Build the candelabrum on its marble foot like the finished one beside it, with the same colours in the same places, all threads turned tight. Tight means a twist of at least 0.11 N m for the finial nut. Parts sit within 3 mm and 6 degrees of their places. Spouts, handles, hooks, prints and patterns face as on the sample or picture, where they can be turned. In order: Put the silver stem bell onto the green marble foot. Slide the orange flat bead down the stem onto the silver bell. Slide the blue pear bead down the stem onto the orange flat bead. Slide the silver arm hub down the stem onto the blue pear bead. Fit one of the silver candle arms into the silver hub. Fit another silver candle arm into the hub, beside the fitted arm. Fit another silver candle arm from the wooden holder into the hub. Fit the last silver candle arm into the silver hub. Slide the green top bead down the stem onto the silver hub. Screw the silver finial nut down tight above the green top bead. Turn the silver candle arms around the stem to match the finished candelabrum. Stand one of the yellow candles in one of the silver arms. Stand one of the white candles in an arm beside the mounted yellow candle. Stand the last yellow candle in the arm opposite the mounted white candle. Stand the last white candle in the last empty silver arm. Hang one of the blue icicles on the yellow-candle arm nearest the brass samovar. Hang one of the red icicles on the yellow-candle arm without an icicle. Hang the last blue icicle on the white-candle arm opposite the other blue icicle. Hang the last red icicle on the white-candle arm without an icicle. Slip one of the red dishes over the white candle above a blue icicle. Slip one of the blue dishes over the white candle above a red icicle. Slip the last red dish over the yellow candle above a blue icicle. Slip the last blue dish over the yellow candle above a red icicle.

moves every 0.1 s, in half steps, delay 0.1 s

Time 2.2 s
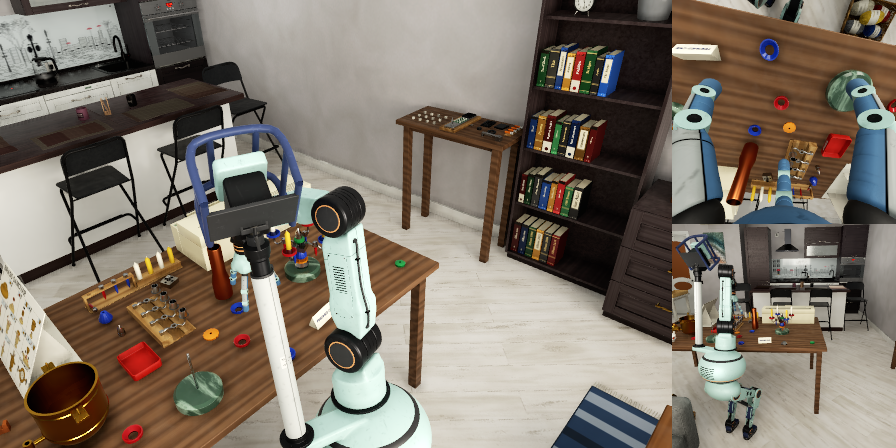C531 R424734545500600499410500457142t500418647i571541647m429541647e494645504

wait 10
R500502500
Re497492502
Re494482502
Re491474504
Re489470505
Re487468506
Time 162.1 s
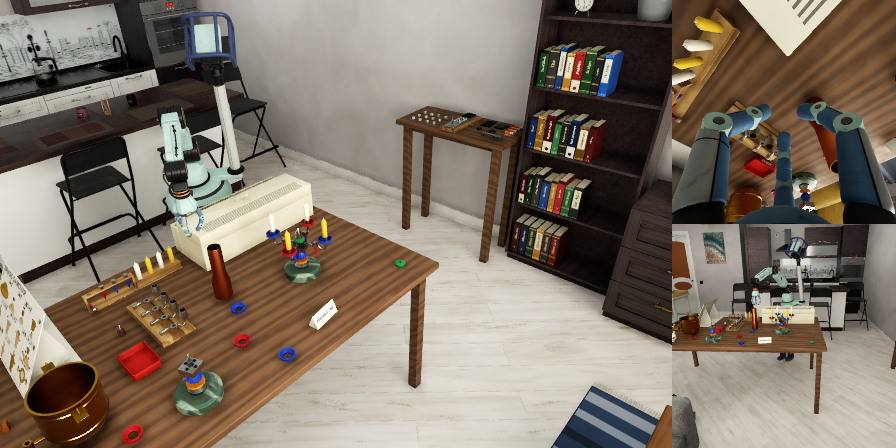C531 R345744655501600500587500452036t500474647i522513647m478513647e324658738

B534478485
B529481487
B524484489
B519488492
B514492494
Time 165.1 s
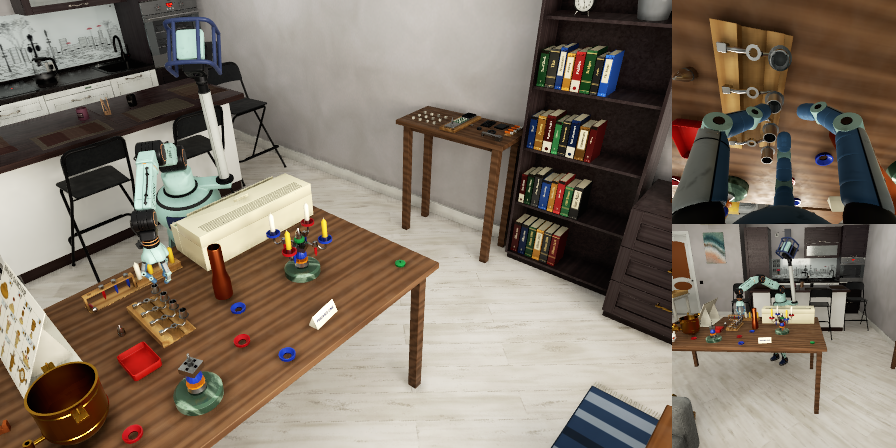C531 R324772617500600500590500545036t500474647i522513647m478513647e310681699

R497532485500468500500
R499524487500476500500
R499516491500484500500
R500508496500492500500
hold
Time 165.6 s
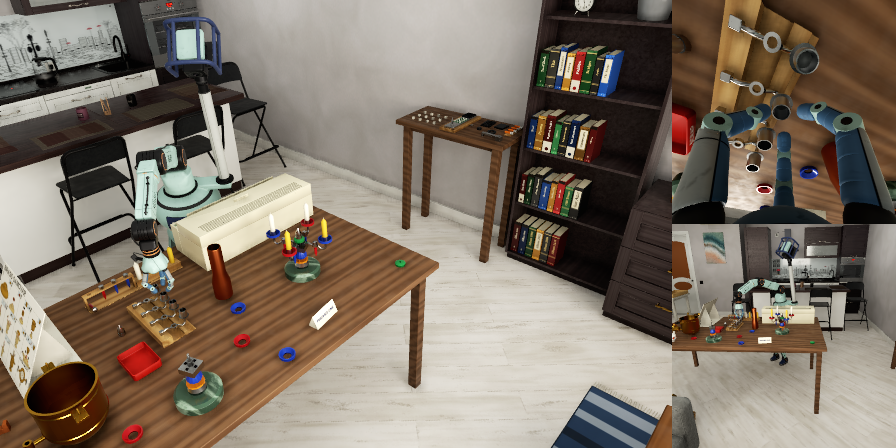C531 R324779614500600501577500564036t500474647i522513647m478513647e310689695

hold
R500510496
R498522494
R498534494
R500536496
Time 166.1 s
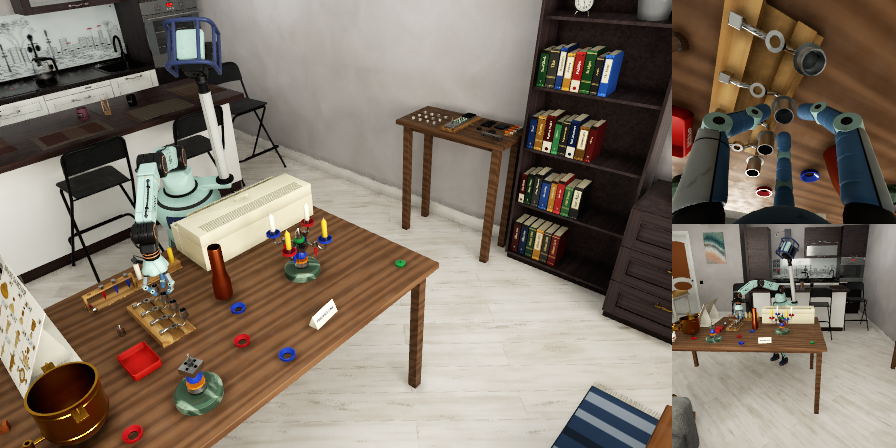C531 R323782613500600500577500564036t500474647i522513647m478513647e310692694

R500532500
R500520500
R500510500
hold
hold
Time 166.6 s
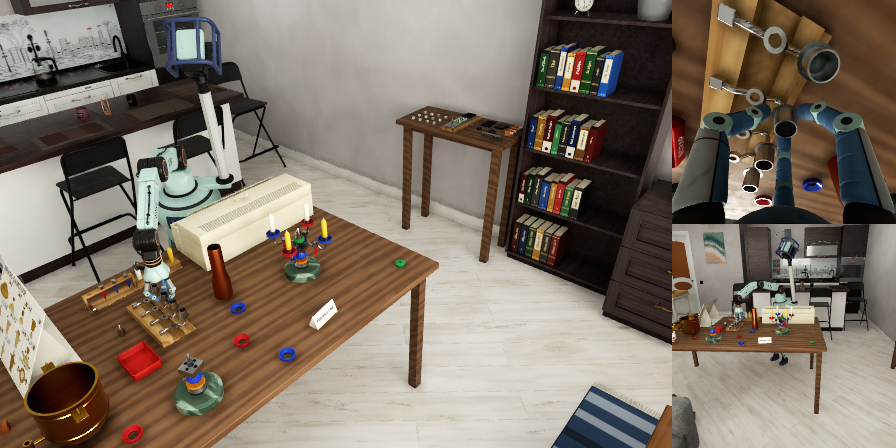C531 R323788613500600500577500564036t500474647i522513647m478513647e310696693

Rt500506500i495498500m505497500
hold
Rt500506500i495497500m505497500
Rt500506500i495497500m505497500
Rt500506500i499499500m505497500
Rt500504498i495497497m506497497
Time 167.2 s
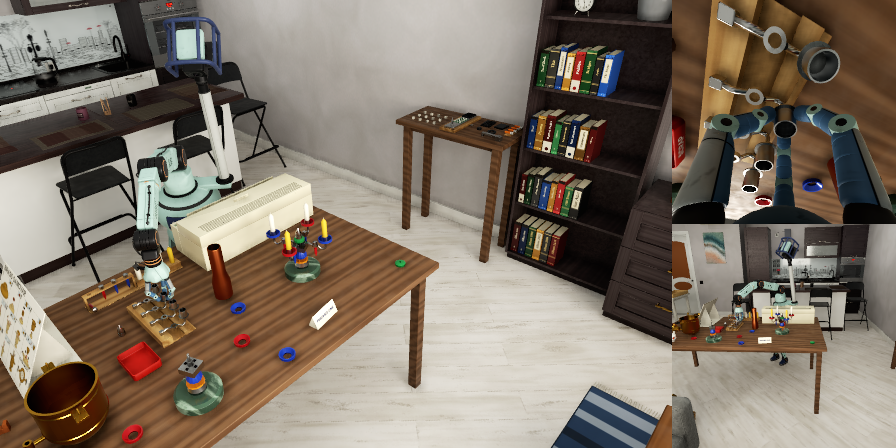C531 R323788613500600500577500564024t500481647i518511647m482510647e310696693

Rt500512494i484490491m516491491
Rt500519488i474485483m525485482
Rt500522487i472484481m527484480
Rm527485481
hold
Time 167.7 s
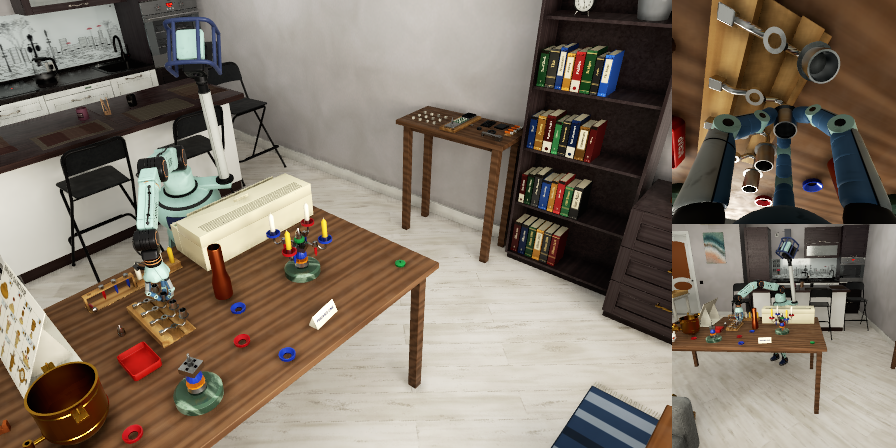C531 R323788613500600500577500564020t500483646i516510646m484509646e310696693

hold
R502486499
R502474499
R500466500
R499460503
R503444508500506500500
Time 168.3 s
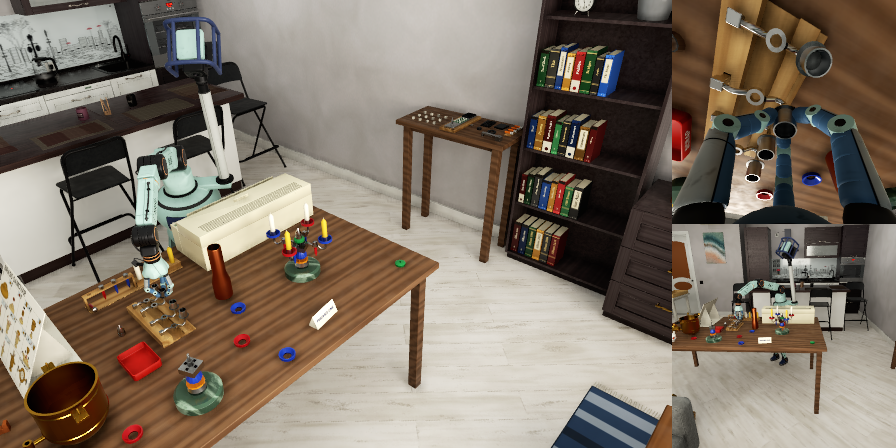C531 R323782613500600500577500564020t500483646i516510646m484509646e310693694

R506432517500514500500
R510428530500524500500
R512434540500532500500
R512434545500538500500
R512436545500538500500
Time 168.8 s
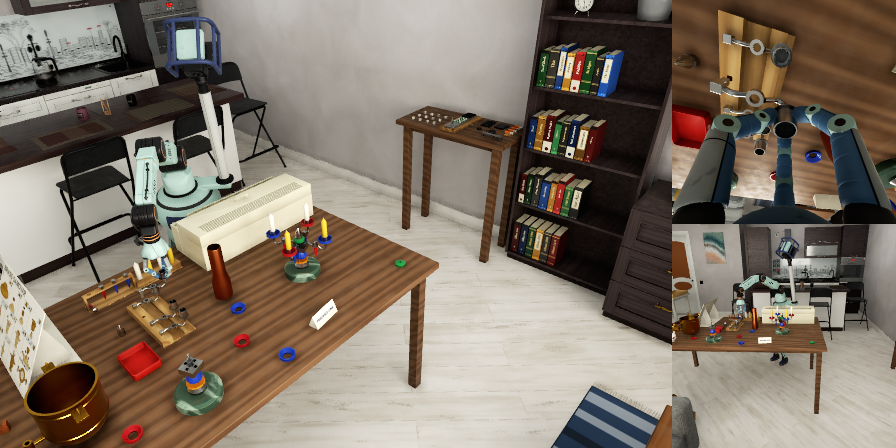C531 R326765620500600500588500547020t500483646i517509646m485509646e310678700

R514434543500536500500
R514434543502538499500
R512434545502538499500
R511436543500538500500
R513438542500534500500
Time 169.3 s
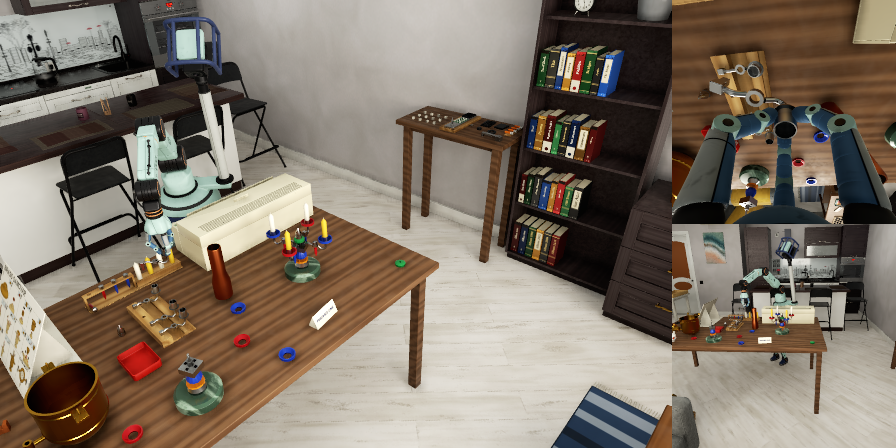C531 R329747632500600499599500513020t500483646i517509646m485509646e310661712

R512444537502532499500
R508458528503524501500
R505472518503516501500
R504486509
R501494502500502500500
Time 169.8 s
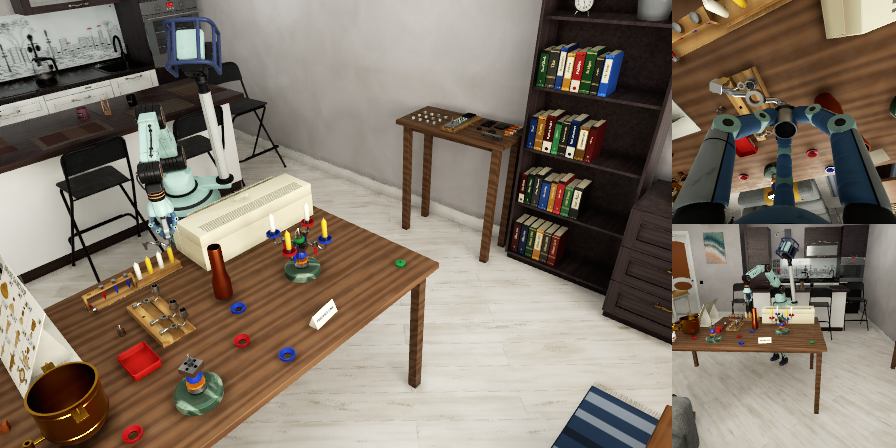C531 R331736640500600500600500490020t500483646i517509646m485509646e310652721

R500500500i473486483
hold
hold
B496502500
B490506500
B482511500
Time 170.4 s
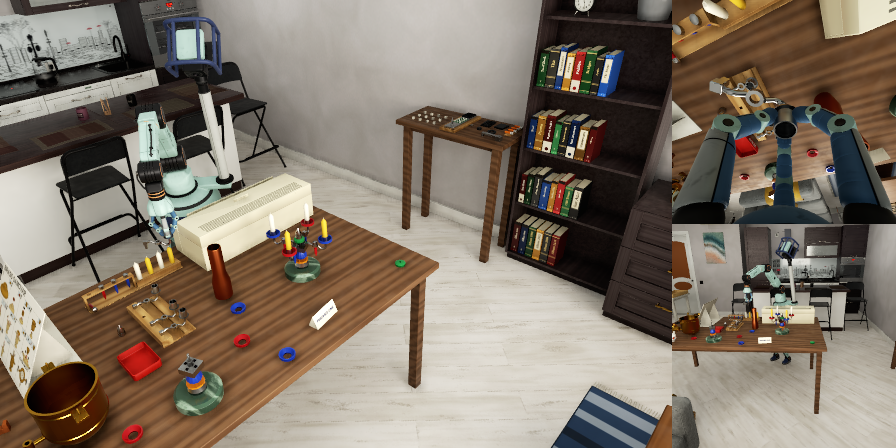C531 R331736640500600500599500490020t500484646i517510646m485509646e310651722

B475515500
B468519500
B462522500
B457525499
B452528499
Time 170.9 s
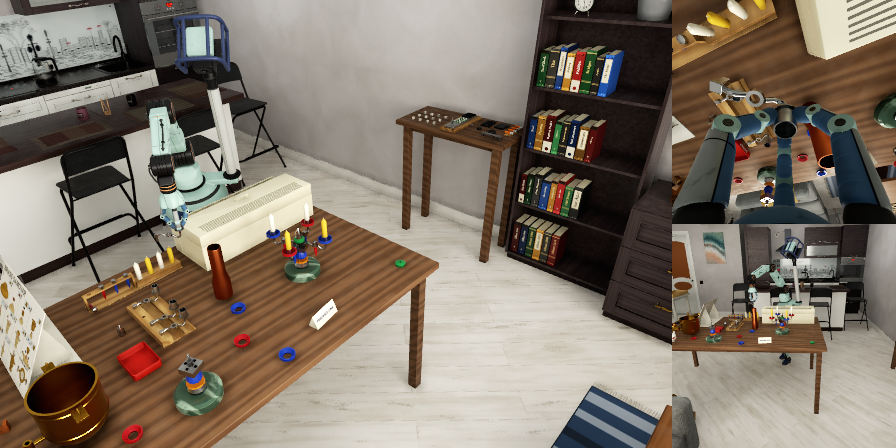C531 R340736658500600500599500490020t500484646i517510646m485509646e320652742

B448531500
B444533500
B442534500
B441535499
B440536499
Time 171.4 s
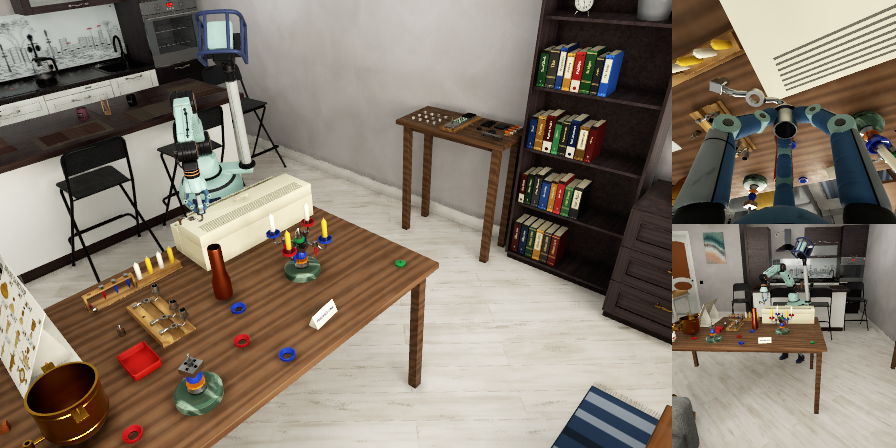C531 R354736686500600500599500490020t500484646i517510646m485509646e333652767

B439536500
B440535500
B442534500
B444533499
B448530500
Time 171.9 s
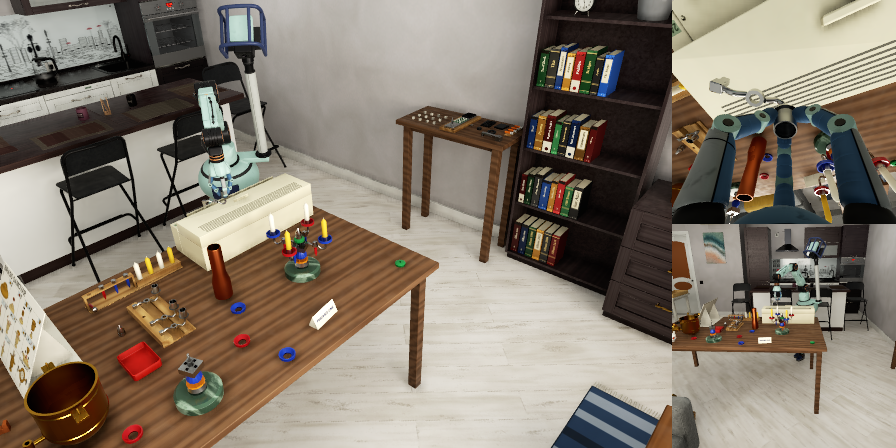C531 R373736722500600500599500490020t500484646i517510646m485509646e353651806

B453528500
Ri472487483m526484482 B459525500
B463522499
B470518500
B476514500
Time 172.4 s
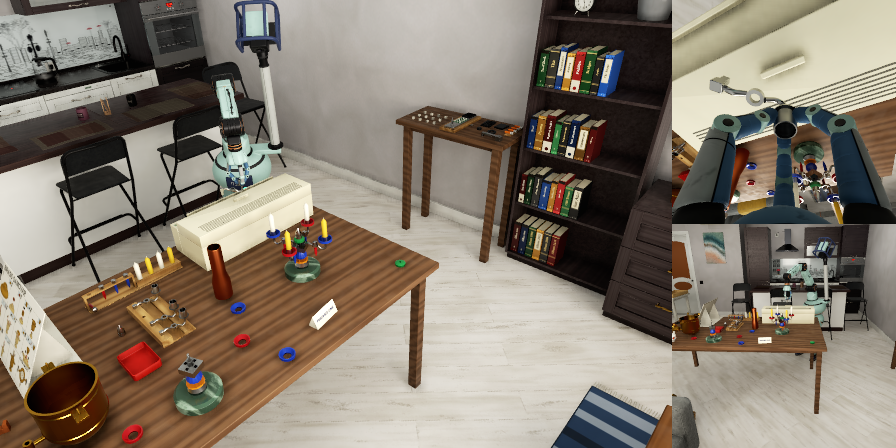C531 R384736745500600500599500489020t500484646i516510646m484509646e364651826

B483510500
B490505500
B497502501
B499504507
B496509518
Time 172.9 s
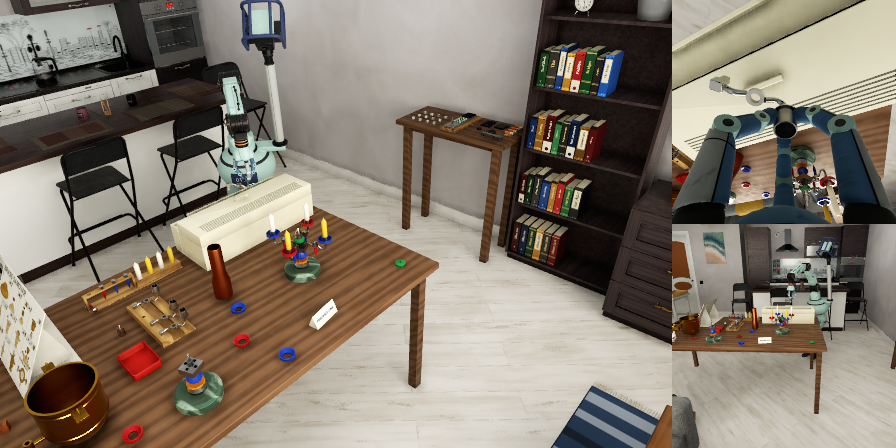C531 R389735753500600500599500490020t500484646i516510646m484509646e368651834

B493515529
B490520539
B487524548
B485527556
B484531562
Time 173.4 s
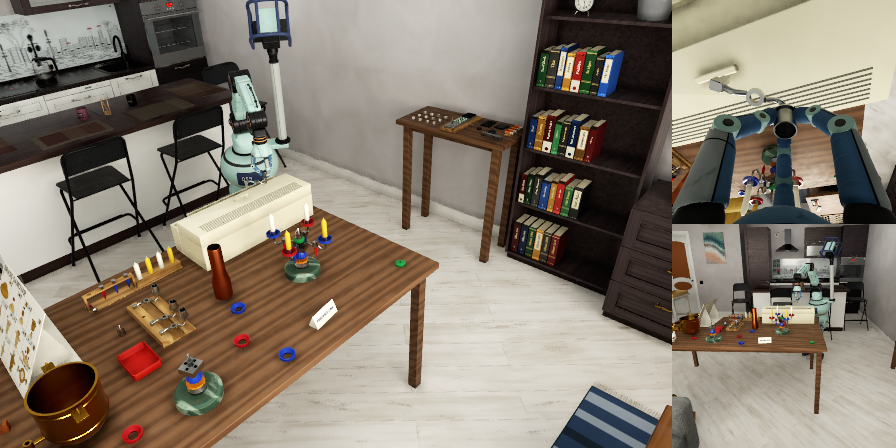C531 R412736762500600500600500501020t500484646i516510646m484509646e382651840

B483533566
B482534570
Ri473485483 B481535573
B481535572
B482534570
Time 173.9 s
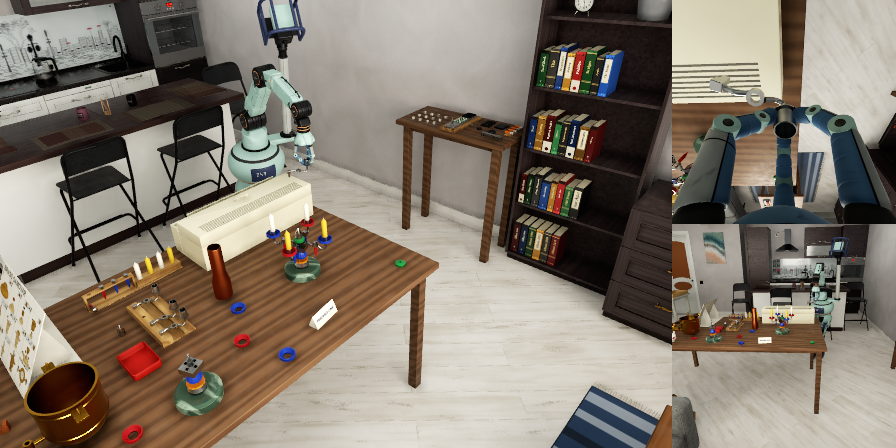C531 R459736792500600500596500527020t500484646i516510646m484509646e409652860

B483532567
B484530562
B485528557
B487524549
B490520541
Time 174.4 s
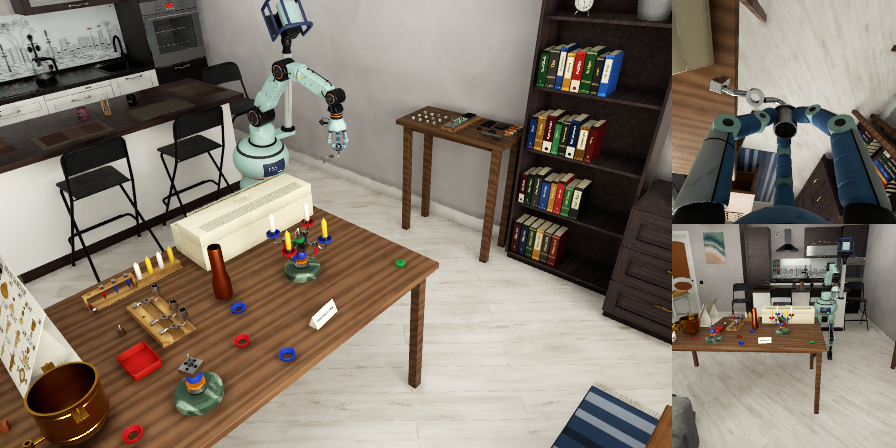C531 R494736831500600500587500549020t500484646i516510646m484509646e430652885

B493515531
B495510521
B498505510
B504503505
Rt501521488m527485481 B515504509
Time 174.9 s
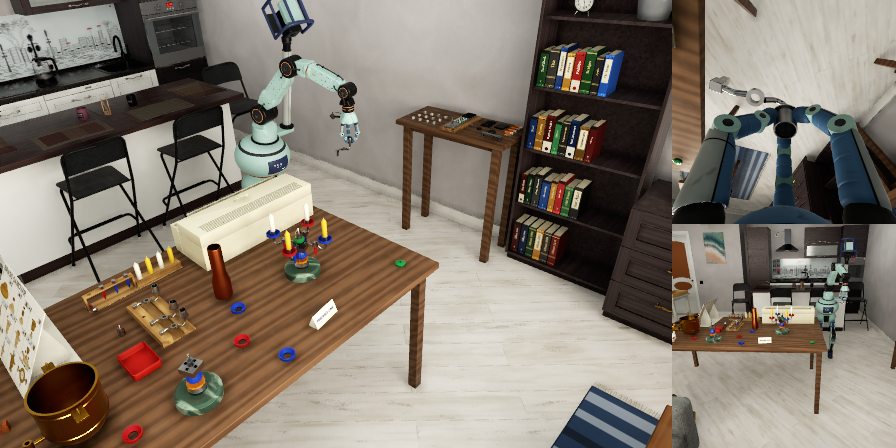C531 R506736850500600500581500558020t500484646i516510646m484509646e437651897

B528507517
B541511526
B551514532
B557516537
B559517538
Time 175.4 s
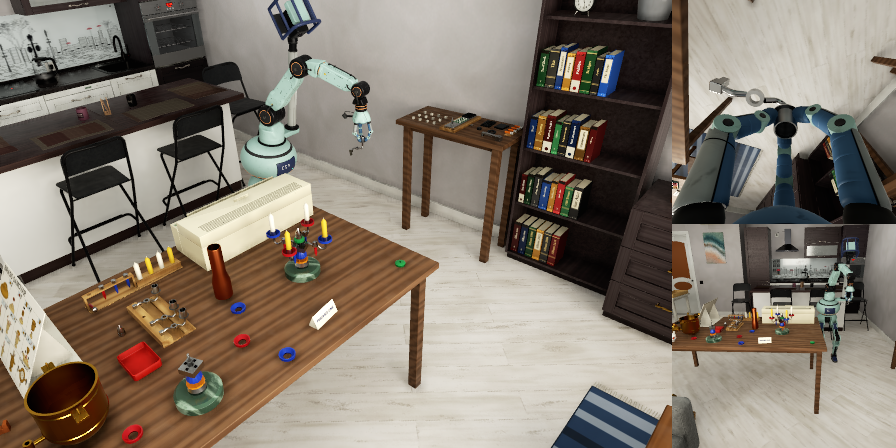C531 R531736850500600500576500565020t500484646i517510646m485510646e461651890

B558517538
B555516536
B548514532
B540511526
B528508519
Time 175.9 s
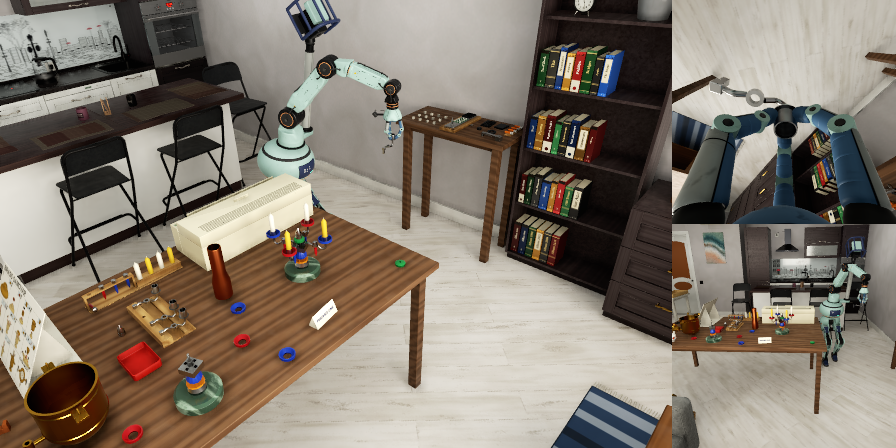C531 R565736854500600500567500574020t500484646i517510646m485510646e487652886

B515504510
hold
hold
hold
hold
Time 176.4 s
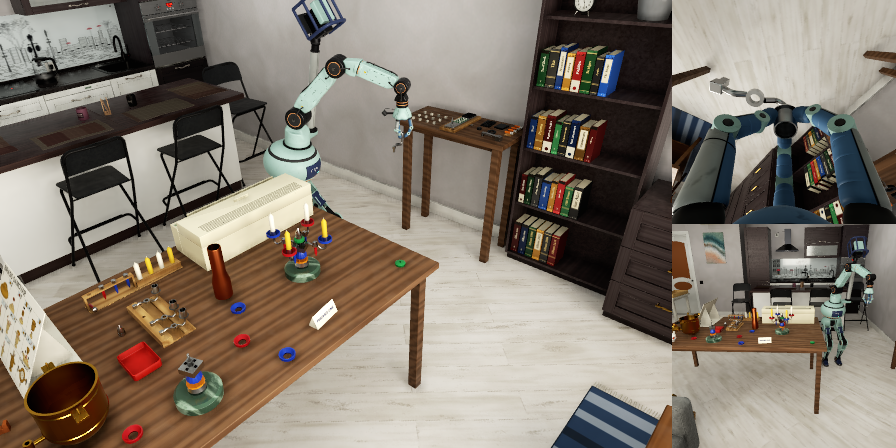C531 R574736857500600500565500576020t500484646i517510646m485510646e495652885

hold
hold
hold
hold
B503500499
B508501497
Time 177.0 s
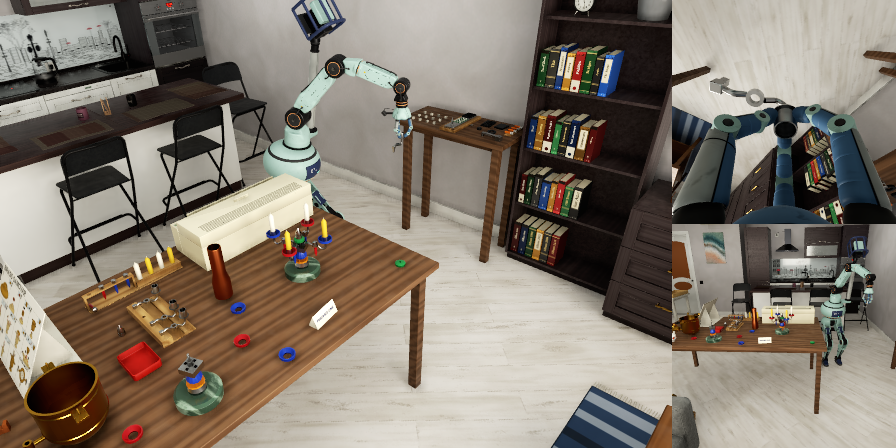C531 R574736856500600500565500576020t500484646i517510646m485510646e495651885

B513502496
B517502495
B520502493
B524502492
B528503491
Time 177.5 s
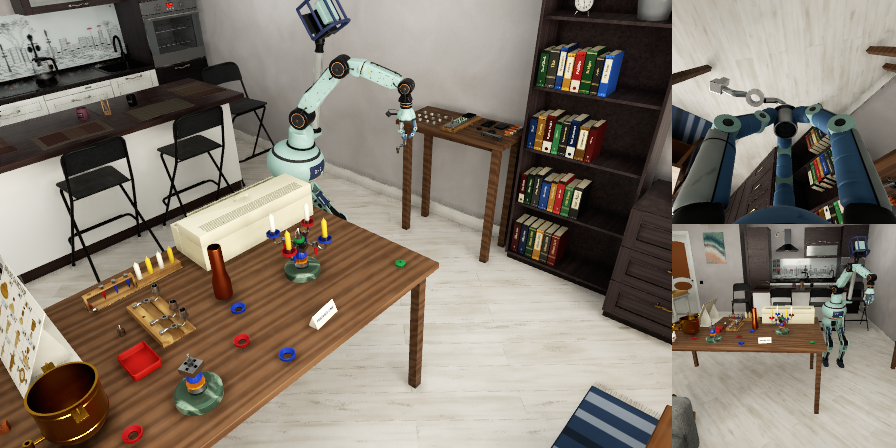C531 R580736851500600500566500575020t500484646i517510646m485510646e501651881

B532503489
B536504488
Rt501521488i472487482 B539504487
B543504486
B547504485
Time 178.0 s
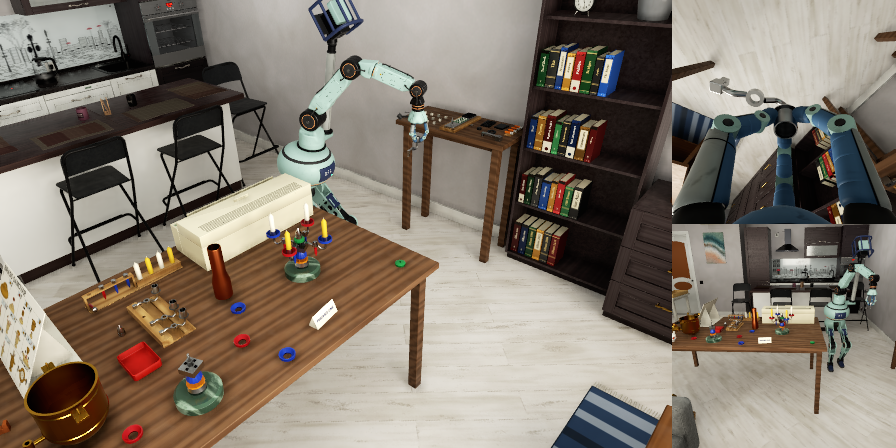C531 R595736836500600500569500572020t500484646i517510646m485510646e521651868

B550505484
B552505483
B556505481
B558506481
B561506480
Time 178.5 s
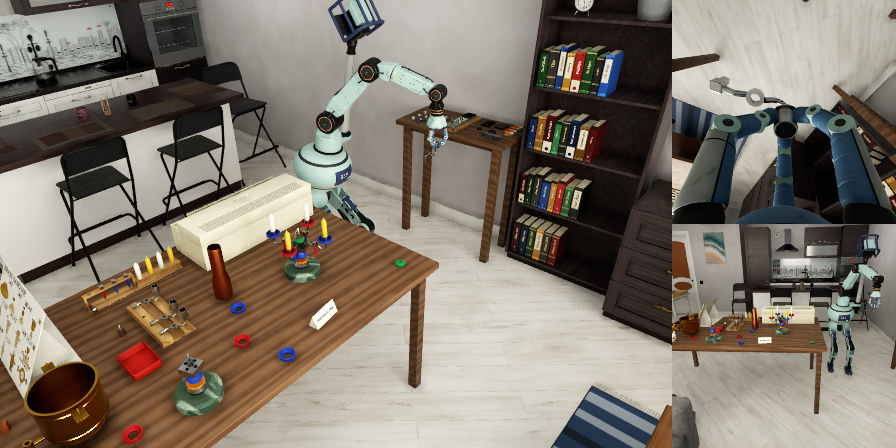C531 R614736816500600500573500568020t500484646i516510646m485510646e539651854

Rt501520488i472486482 B563506479
B566506478
B567506478
Rt501520489 B568506478
B571506477
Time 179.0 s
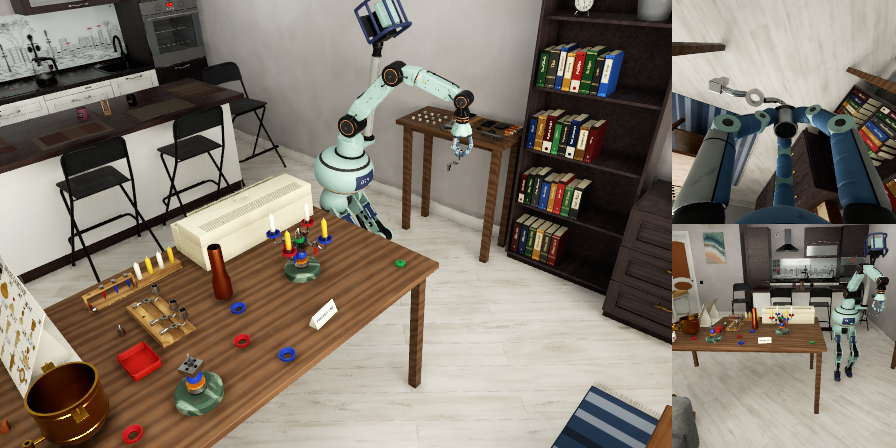C531 R637736787500600500579500562020t500484646i516510646m485510646e566651831

B572506476
B575507475
B575507475
B575507475
B576507475
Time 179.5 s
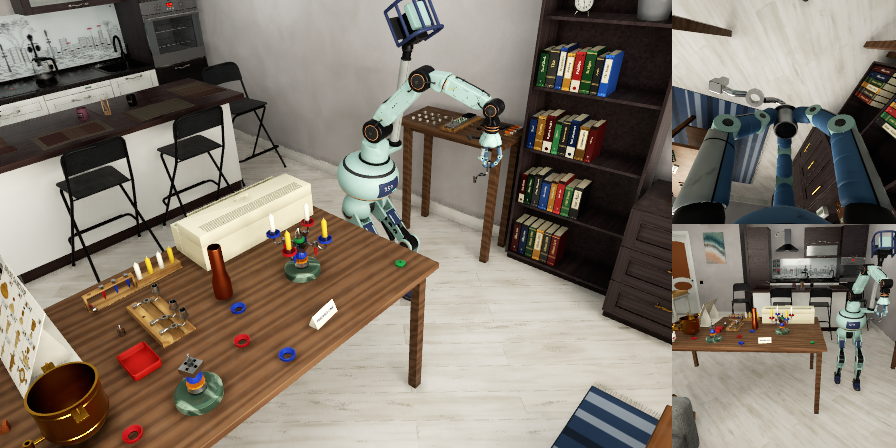C531 R663736748500600500584500554020t500484646i516510646m485510646e599651796

B576507475
B575506475
B575506475
B575507476
B575507476
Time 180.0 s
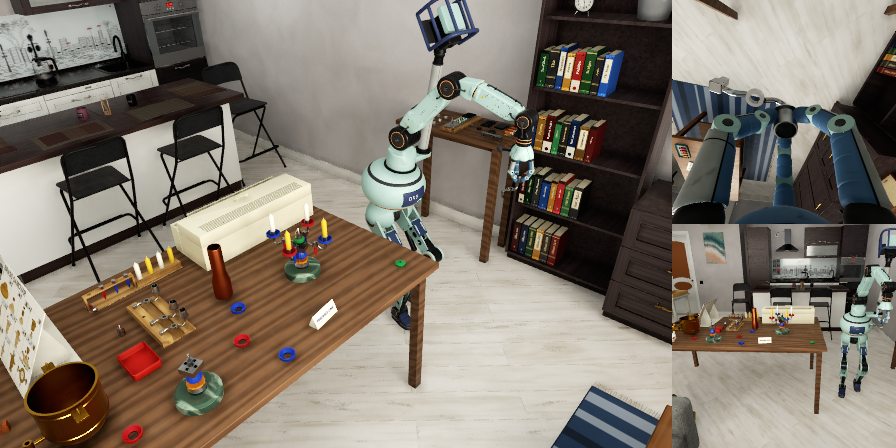C531 R682736713500600500589500546020t500484646i516510646m485510646e620651769

B573507476
B573506476
B571506476
B569506477
B568506478
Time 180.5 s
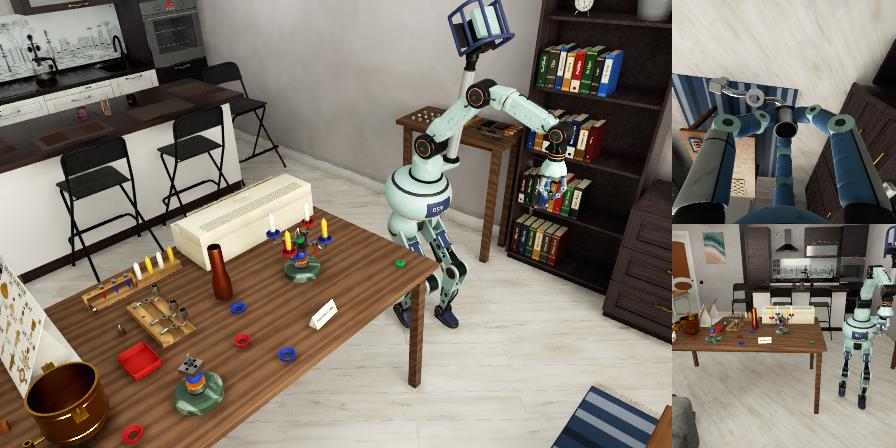C531 R699736673500600500593500538020t500484646i516510646m485510646e642651735

B565506479
B564506479
B560506480
B559506481
B555505482
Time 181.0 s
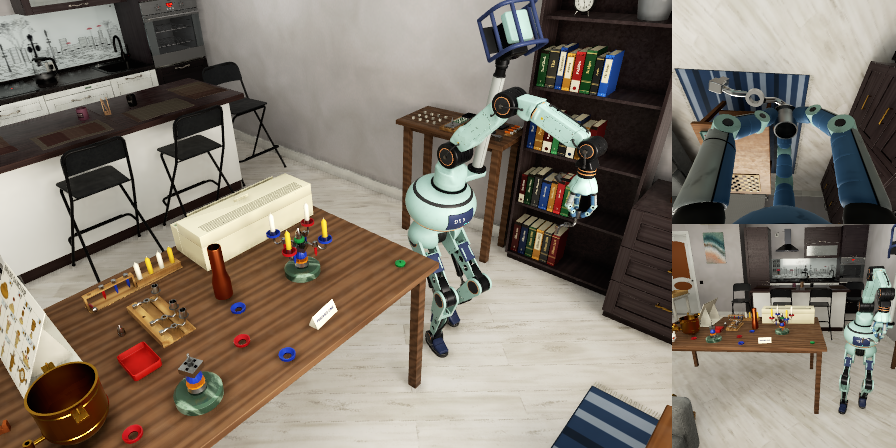C531 R711736637500600500595500530020t500484646i516510646m485510646e659651703

Rt501520489 B553505482
Rt501520489 B549505483
Rt501520489 B547505485
Rt501520489 B543504486
Rt501520489 B540504487
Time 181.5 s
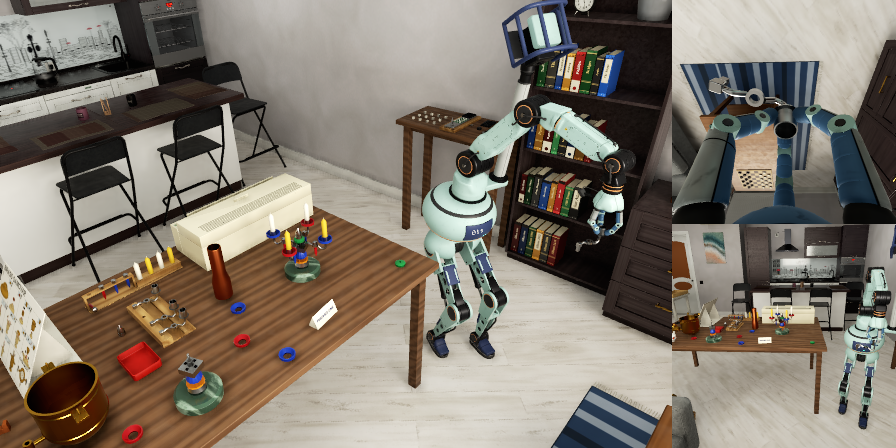C531 R719736608500600500597500524020t500484646i516510646m485510646e671651677

Rt501520489 B535503488
Rt501520489 B532503489
Rt501520489 B528503491
Rt501520489 B525503492
Rt501520489 B520502493
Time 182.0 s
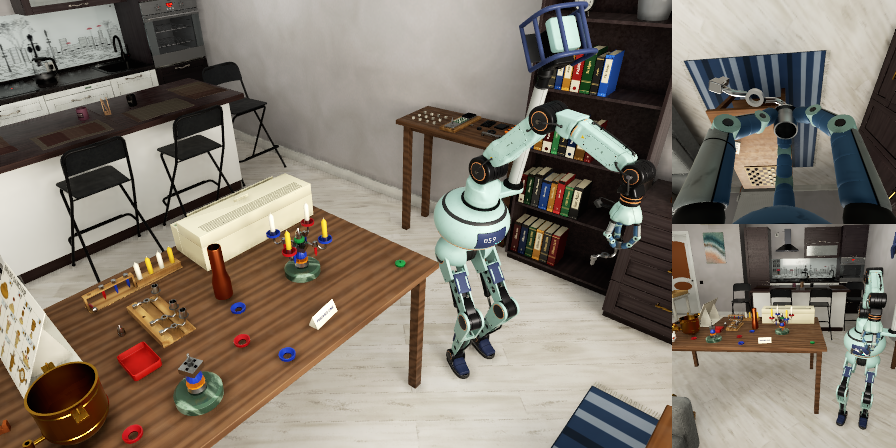C531 R722736588500600500598500520020t500484646i516510646m485510646e678651659

Rt501520489 B516502495
Rt501520489 B512501496
Rt501520489 B508501497
Rt501520489
Rt501520489
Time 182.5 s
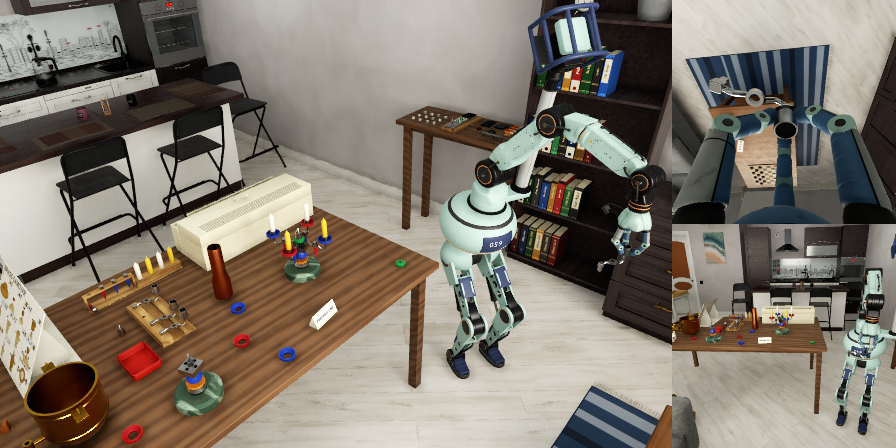C531 R724736579500600500598500518020t500484646i516510646m485510646e681651651

Rt501520489
Rt501520489
Rt501520489
Rt501520489
Rt501520489
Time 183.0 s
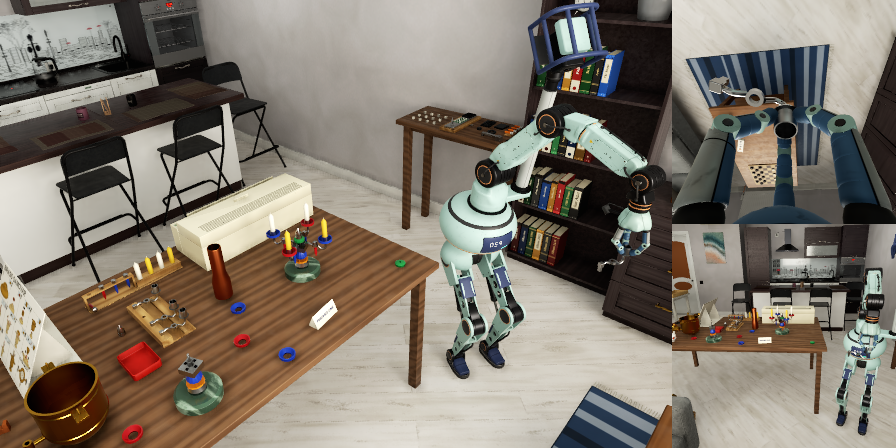C531 R724736580500600500598500518020t500484646i516510646m485510646e681651652

Rt501520489
Rt501520489i472485482
Rt501520489
Rt501520489
Rt501520489 B501500499
Rt501520489 B505499496
Rt501520489 B509499492
Rt502520489 B514498487
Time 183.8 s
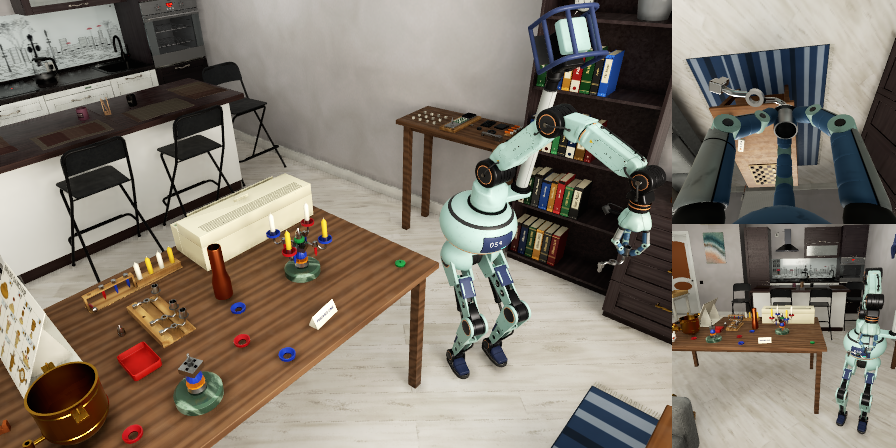C531 R723735579500600500598500517020t500484646i517510646m485510646e681651651

Rt502520489 B518497483
Rt502520489 B522497479
Rt502520489 B526496476
Rt502520489 B530495472
Rt502520489 B534495469
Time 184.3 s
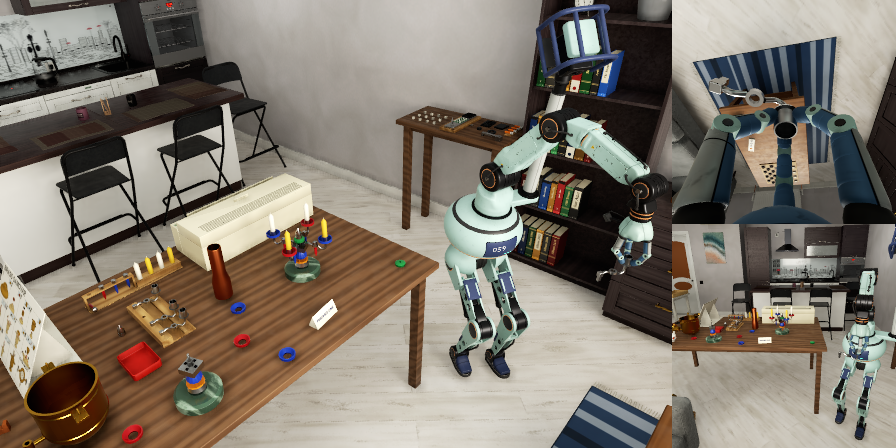C531 R717735564500600500599500511020t500484646i517510646m485510646e679651639

Rt502520489 B537494465
Rt502519489 B541493461
Rt502519489 B545492458
Rt502520489 B548492455
Rt502520489 B552491452
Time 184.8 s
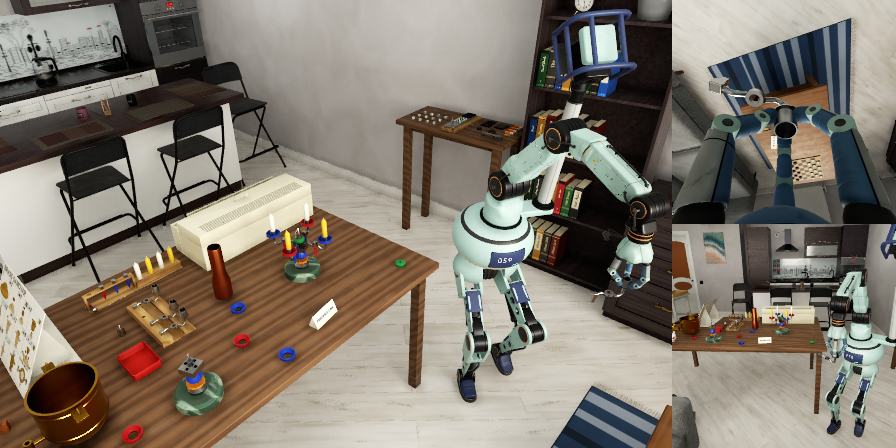C531 R701736536500600500600500497020t500484646i517510646m485510646e674651615

Rt502520489 B554490449
Rt502520489 B558489446
Rt502520489i471486481 B560489444
Rt502520489 B562489442
Rt502520489 B564488439
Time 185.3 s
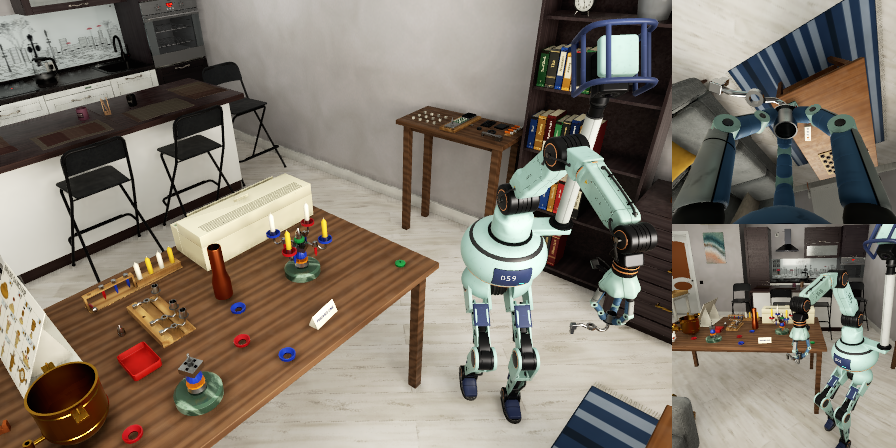C531 R668736496500600500597500476020t500484646i516510646m485510646e657651576

Rt502519489 B567487436
Rt502519489 B569487435
Rt502519489 B570487435
Rt502520489 B571486433
Rt502520489 B572486432
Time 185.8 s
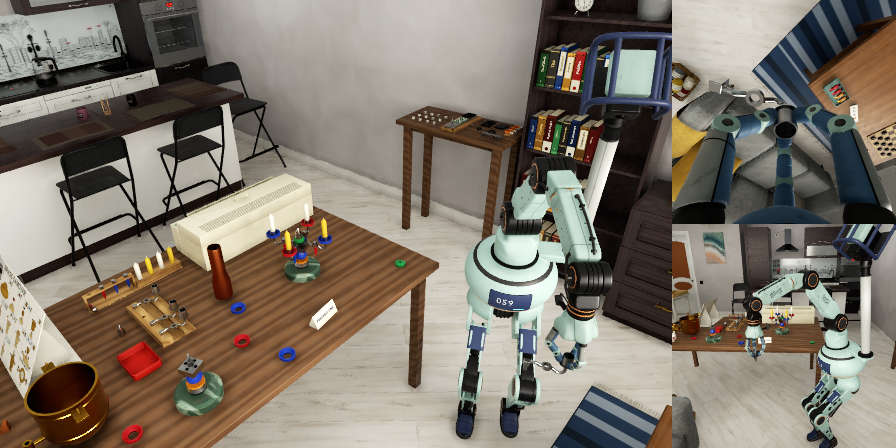C531 R627736464500600500589500455020t500484646i516510646m485509646e636651547

Rt502519489 B573486432
Rt502519489 B574485431
Rt502519489 B574485431
Rt502519489 B574485430
Rt502519489 B574486430
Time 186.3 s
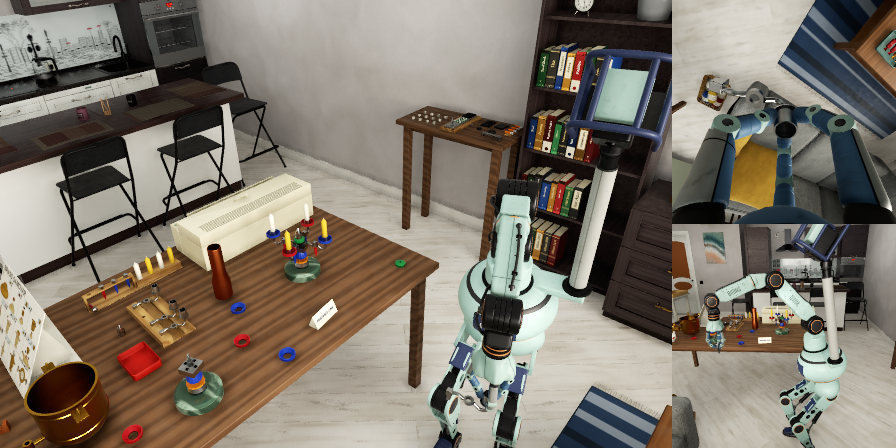C531 R570736439500600500575500434020t500484646i516510646m485509646e601651517

Rt502519489 B574486430
Rt502519490 B573486431
Rt502519490 B572486433
Rt502519490 B571486434
Rt502520489 B569486435
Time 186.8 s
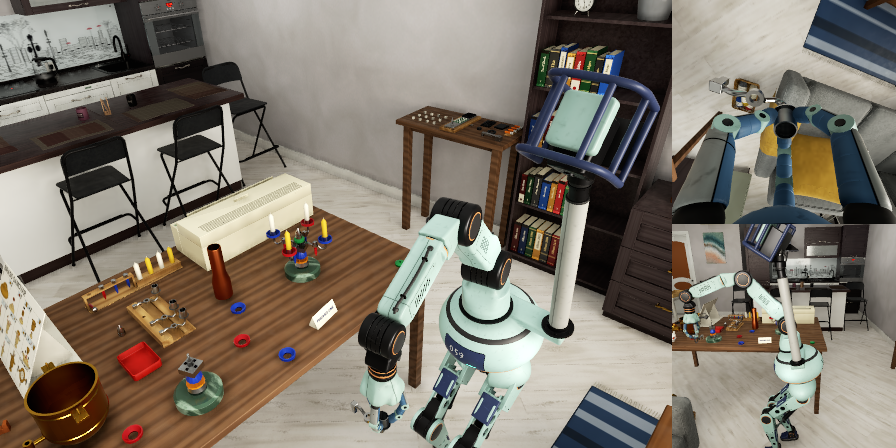C531 R509736429500600500555500416020t500484646i516510646m485509646e558651496

Rt502520489 B568486435
Rt502520489 B567487437
Rt502520489 B564488440
Rt502520489 B562489442
Rt502520489 B561489443
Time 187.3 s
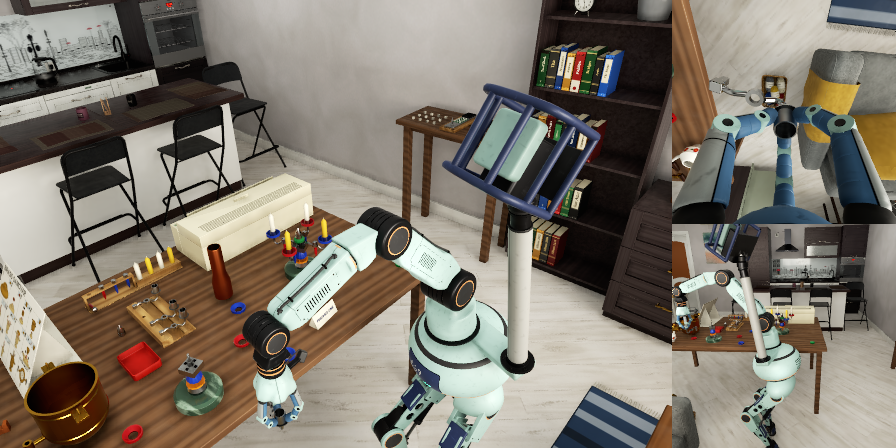C531 R452736434500600500533500406020t500483646i516510646m484509646e516651488

Rt502520489 B557490446
Rt502519489 B555490448
Rt502519489i471485481 B552491451
Rt502520490 B548492455
Rt502520490 B544492458
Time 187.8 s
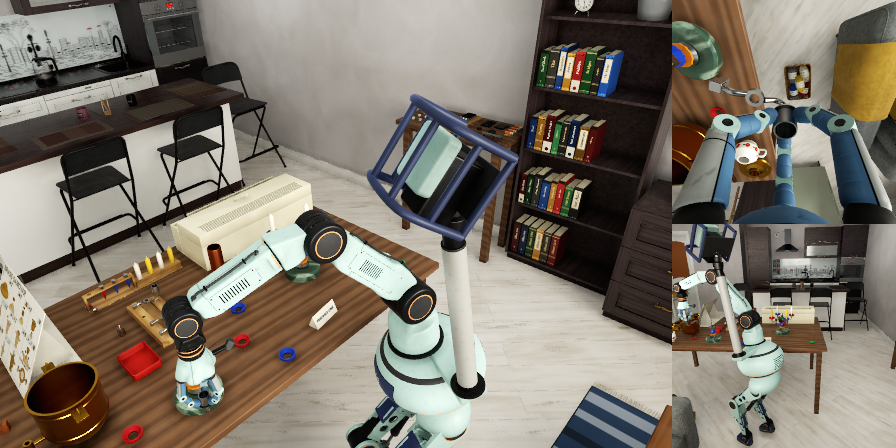C531 R406736450500600500513500401020t500483646i516510646m484509646e480651489

Rt502520490 B542493461
Rt502520489 B538494465
Rt502520489 B534495468
Rt502520489 B530495471
Rt502520489 B526496475
